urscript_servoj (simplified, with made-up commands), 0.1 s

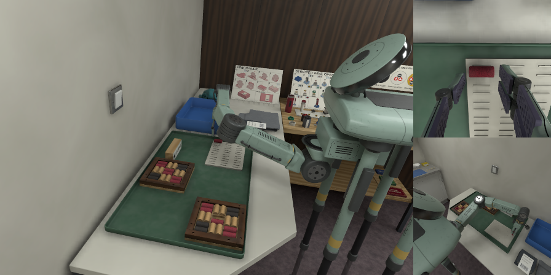R joints -6 108 87 87 72 94 8, 652 -348 68, 0 0 -100, -100 1 0, 50. Torso joints 545. Base. Camera 515 989 741, 13 -88 -46, -98 -18 6
servoj([-0.1115, 1.8853, 1.5118, 1.5223, 1.2556, 1.6405, 0.1445])
rq_move(148)
set_torso([0.545])
set_base([0.000, 0.000, 0.0000])

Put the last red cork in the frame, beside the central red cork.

servoj([-0.1176, 1.8667, 1.5275, 1.5399, 1.2735, 1.6185, 0.1395])
